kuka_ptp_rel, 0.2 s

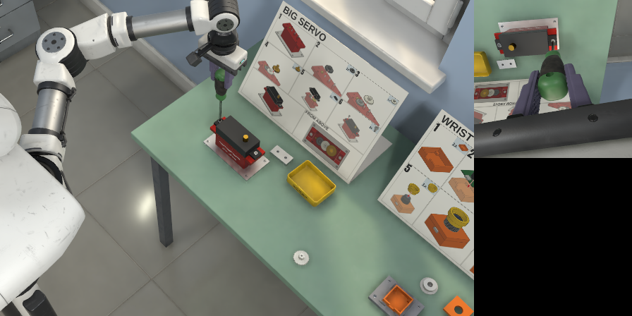R joints -46 98 80 88 82 100 133, 796 15 252, 1 0 -100, -8 100 0, 31. Torso joints 585. Camera 7 -647 1494, 43 33 -84, 66 -75 5

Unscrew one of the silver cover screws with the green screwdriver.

PTP_REL {A1 -0.13, A2 0.48, A3 0.47, A4 0.09, A5 -0.51, A6 -0.53, A7 -12.40}
GRIP(21.6)
